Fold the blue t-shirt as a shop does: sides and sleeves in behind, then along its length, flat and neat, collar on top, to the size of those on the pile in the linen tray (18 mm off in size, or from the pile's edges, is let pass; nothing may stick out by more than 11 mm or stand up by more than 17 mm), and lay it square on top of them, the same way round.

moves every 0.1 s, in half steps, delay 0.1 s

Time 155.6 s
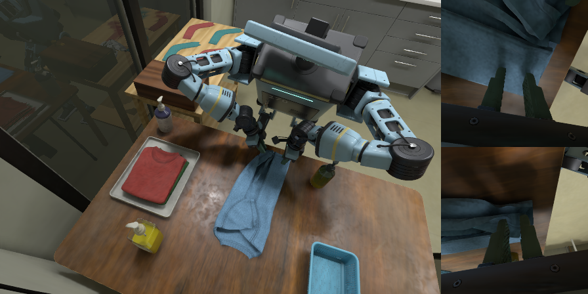C555 R561712393552584483531500595016e466631423 L581714382494600502531500595025e639631334

hold
hold
R500504497 L500506500
R502510496 L500512500
R502512496 L500512500
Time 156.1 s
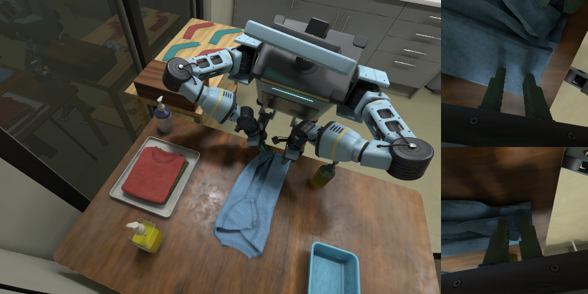C555 R561713393552584483532500595016e466632422 L581715382494600502531500595025e639631334

R500510497 L500510500
hold
hold
R499500498500500500497
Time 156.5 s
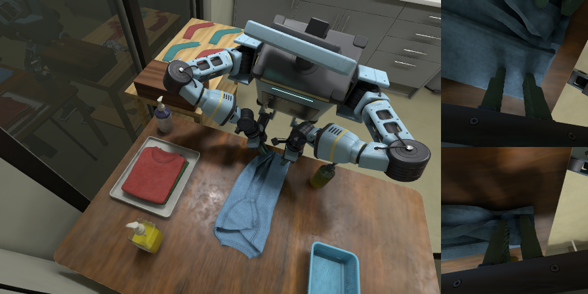C555 R562715393552584483531500595016e466634421 L581717382494600502531500595025e639633334

hold
hold
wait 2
R500502500 L500502500
R500504500 L500504500
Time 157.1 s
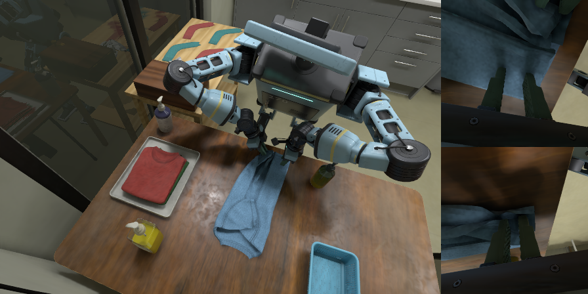C555 R562715393552584483531500595013e466634421 L581717382494600502531500595025e639633334

hold
hold
hold
R501502502 L500502500
R500504500 L500504500
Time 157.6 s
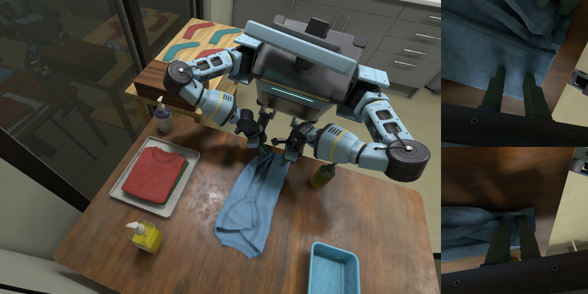C555 R562715393552584483531500595013e466635421 L581717382494600502531500595025e639633334

hold
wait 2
R500502500 L500504500
R500504500
L500504500
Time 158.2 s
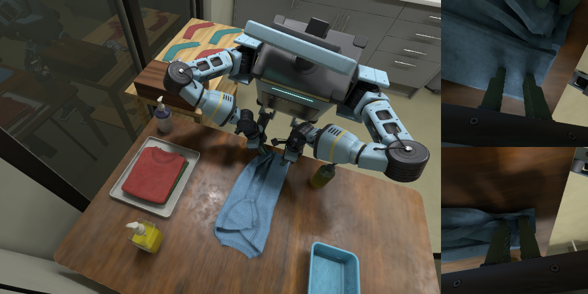C555 R562716393552584483531500595013e466635421 L581718382493600502531500595025e638633334

hold
hold
R500502500
R500504500
hold
